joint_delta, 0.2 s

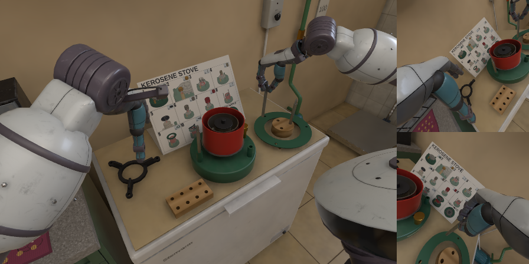R joints 135 65 -72 114 81 -77 33, 727 -277 235, 7 2 -100, 96 28 8, 0, tips 22 46 152, 33 67 154, 9 67 154. L joints 149 65 -72 120 95 -89 38, 614 240 324, 0 0 -100, -94 34 0, 118, tips 21 12 152, 34 -127 155, 9 -127 155. Torso joints 274. Camera 143 308 720, 68 -33 -66, -48 -88 -5

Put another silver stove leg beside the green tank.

R495454521464551516413499t500506498i499497499m500496498 L500500500500500501500499t500500499i500500500m500500500
